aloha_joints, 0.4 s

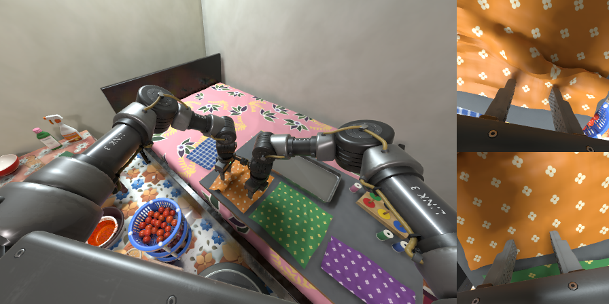R joints 85 1 -113 85 -66 -3 117, 489 -26 762, 0 0 -100, 84 -54 0, 47. L joints 90 9 -124 79 -57 6 52, 558 123 762, 0 0 -100, -94 35 0, 47. Torso joints 702. Base. Head 12 47. Camera 128 17 1397, 67 15 -73, 21 -98 0
[1.572, 0.151, -2.159, 1.375, -0.993, 0.111, 0.904, 0.43, 1.485, 0.011, -1.978, 1.477, -1.156, -0.044, 2.043, 0.43, 0.702, 0.000, 0.000, 0.000, 0.214, 0.818]

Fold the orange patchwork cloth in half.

[1.550, 0.138, -2.185, 1.306, -0.965, 0.135, 0.804, 0.43, 1.462, 0.004, -1.989, 1.445, -1.140, -0.052, 2.020, 0.43, 0.701, 0.000, 0.000, 0.000, 0.214, 0.818]
